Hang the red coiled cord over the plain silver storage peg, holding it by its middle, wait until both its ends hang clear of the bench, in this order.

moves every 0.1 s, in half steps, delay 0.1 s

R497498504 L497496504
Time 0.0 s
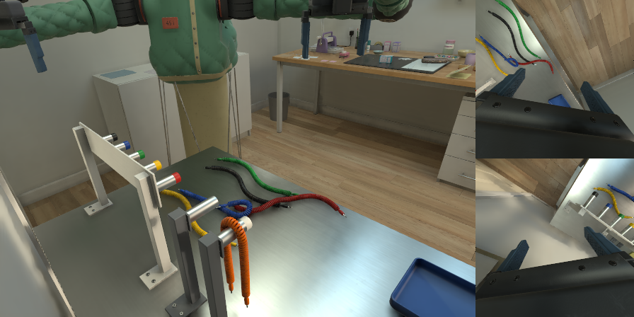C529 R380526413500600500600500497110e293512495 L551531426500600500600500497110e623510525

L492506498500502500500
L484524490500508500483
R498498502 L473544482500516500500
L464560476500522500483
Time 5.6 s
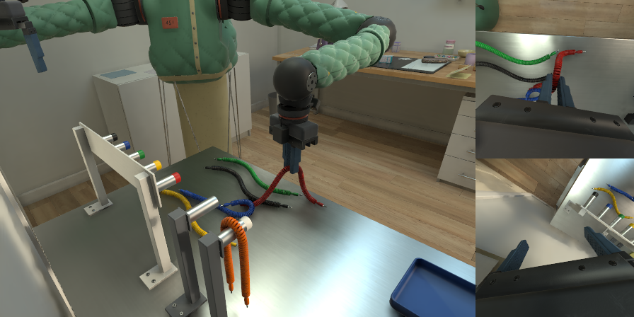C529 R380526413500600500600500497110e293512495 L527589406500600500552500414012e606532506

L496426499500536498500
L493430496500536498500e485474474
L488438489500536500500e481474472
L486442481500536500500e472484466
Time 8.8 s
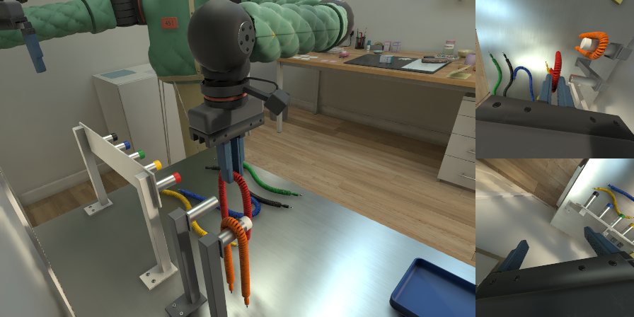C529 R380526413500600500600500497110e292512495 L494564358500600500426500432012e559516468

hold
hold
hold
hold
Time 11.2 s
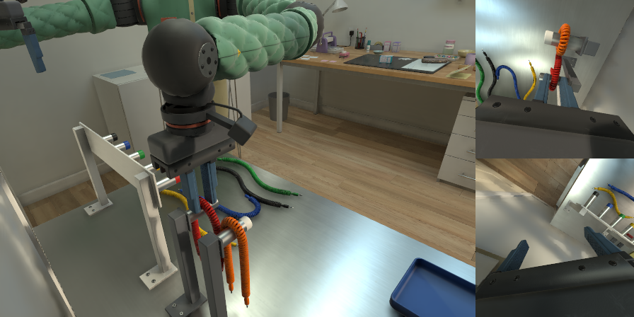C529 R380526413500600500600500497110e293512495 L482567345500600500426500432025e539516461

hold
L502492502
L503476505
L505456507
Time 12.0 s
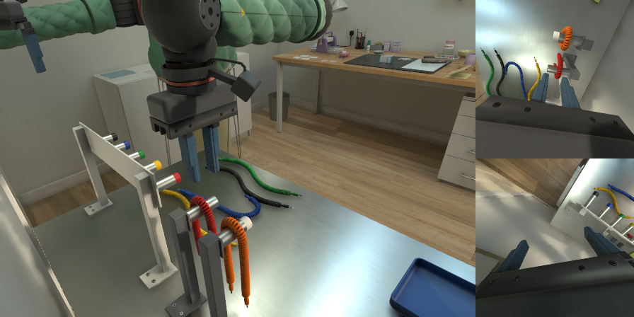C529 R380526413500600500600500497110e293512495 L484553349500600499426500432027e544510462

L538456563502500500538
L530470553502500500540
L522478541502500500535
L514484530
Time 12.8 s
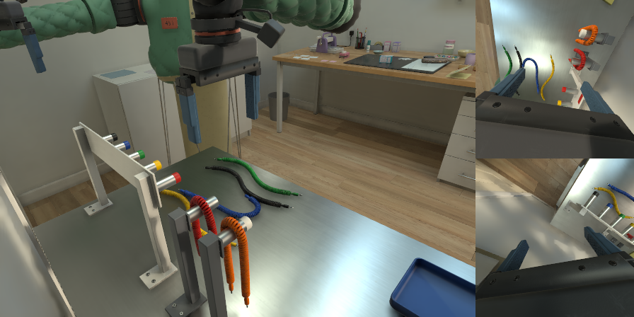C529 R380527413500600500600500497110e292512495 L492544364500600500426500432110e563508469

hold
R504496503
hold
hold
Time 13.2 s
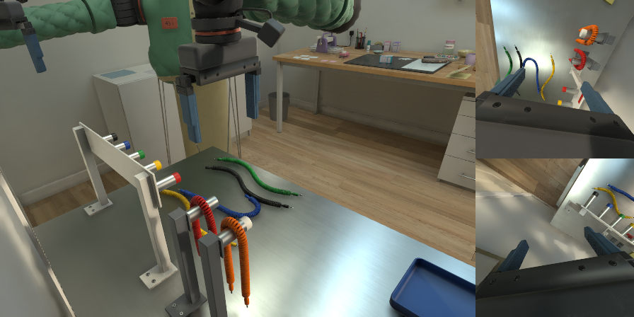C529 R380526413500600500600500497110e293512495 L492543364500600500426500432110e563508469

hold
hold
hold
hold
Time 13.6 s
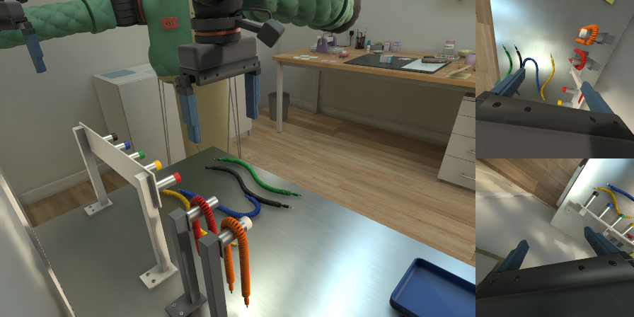C529 R380527413500600500600500497110e293512495 L492543364500600500426500432110e563508469

hold
hold
hold
hold
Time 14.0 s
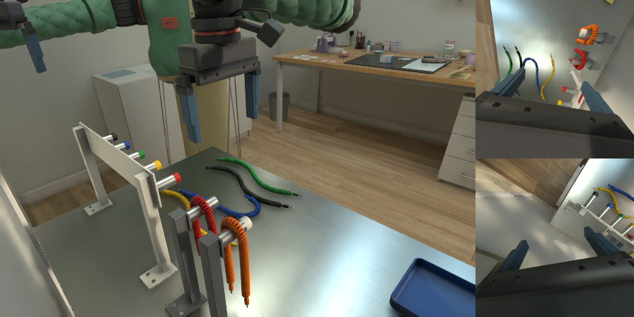C529 R380526413500600500600500497110e293512495 L492543364500600500426500432110e563508469

hold
hold
hold
hold
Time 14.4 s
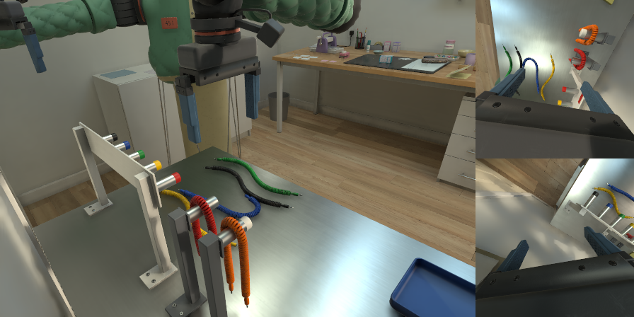C529 R380526413500600500600500497110e293512495 L492543364500600500426500432110e563508469

hold
hold
hold
hold
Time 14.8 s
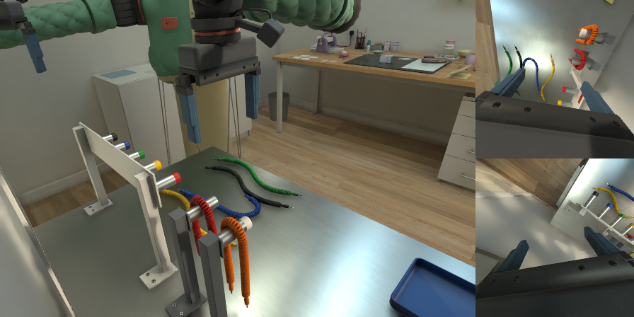C529 R380526413500600500600500497110e293512495 L492543364500600500426500432110e563508469

hold
hold
hold
hold
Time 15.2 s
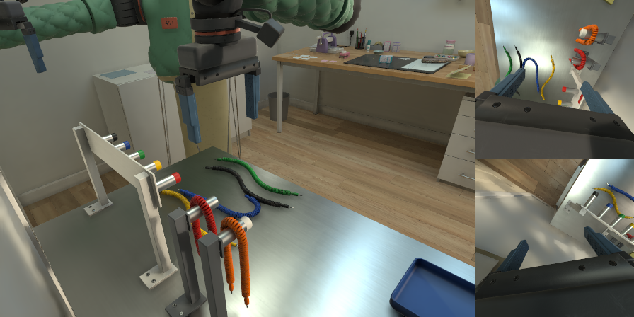C529 R380526413500600500600500497110e293512495 L492543364500600500426500432110e563508469

hold
hold
hold
hold
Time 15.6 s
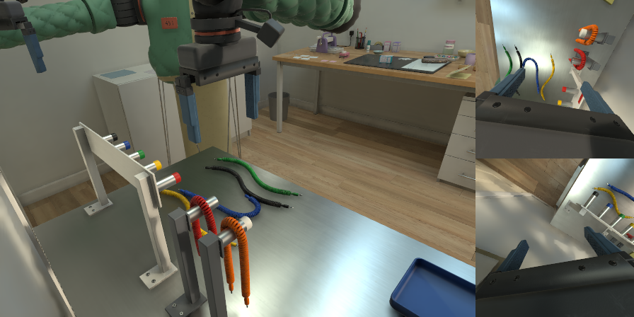C529 R380526413500600500600500497110e293512495 L492543364500600500426500432110e563508469

done
